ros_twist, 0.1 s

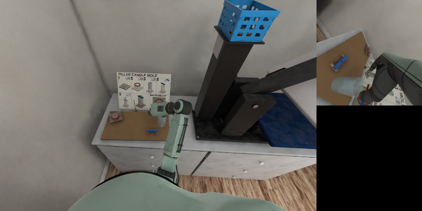R 557 -263 160, 49 -28 -82, 50 86 1, 51, tips 20 9 149, 20 104 150, 8 53 90, -14 48 80. Base. Camera 100 -35 814, 59 -29 -75, -44 -90 0

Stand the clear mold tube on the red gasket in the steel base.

twist: {linear: {x: -0.012, y: -0.041, z: -0.046}, angular: {x: -0.02, y: 0.05, z: 0.00}}
gripper: {position: 0.050}
thumb: {thumb_x: 0.000, thumb_y: 0.000, thumb_z: 0.000}
index: {index_x: 0.000, index_y: 0.000, index_z: 0.000}
middle: {middle_x: 0.000, middle_y: 0.000, middle_z: 0.000}
ring: {ring_x: 0.000, ring_y: 0.000, ring_z: 0.000}
cmd_vel: {linear: {x: 0.000, y: 0.000}, angular: {z: 0.00}}
